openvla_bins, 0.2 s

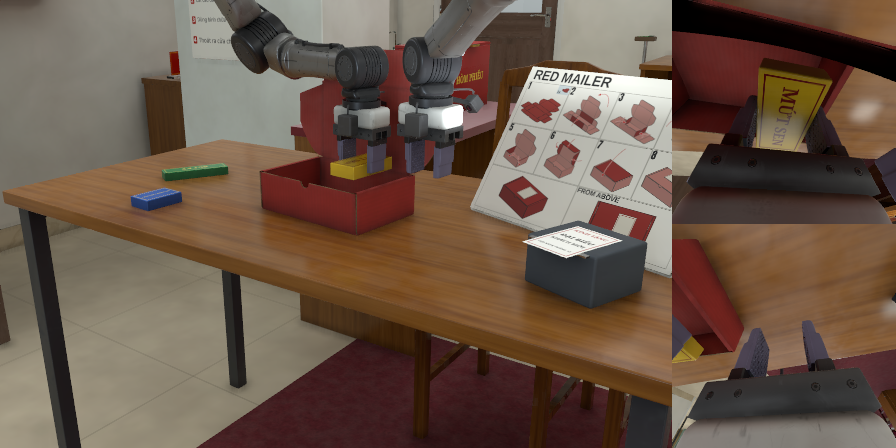R 154 -95 1145, 2 95 32, 73 21 -65, 43. L 47 -114 1281, 1 95 32, 73 21 -65, 57. Base. Camera 1208, -1 -95 -32

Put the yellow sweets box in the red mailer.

128 128 128 128 128 128 118 128 135 131 128 128 128 148 128 128 128
